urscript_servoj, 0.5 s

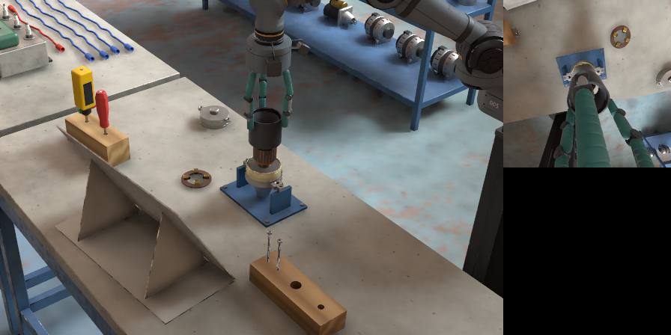R joints 18 17 51 55 -26 87 -93, 600 -327 1036, 0 0 -100, 53 -85 0, 77. Torso joints 834. Base. Camera 1571 839 1953, -51 -64 -57, -79 61 2
servoj([0.3151, 0.3050, 0.8919, 0.9659, -0.4461, 1.5267, -1.6256])
rq_move(102)
set_torso([0.834])
set_base([0.000, 0.000, 0.0000])

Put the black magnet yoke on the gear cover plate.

servoj([0.2197, 0.4289, 0.9710, 1.0445, -0.3740, 1.3287, -1.5816])
rq_move(118)
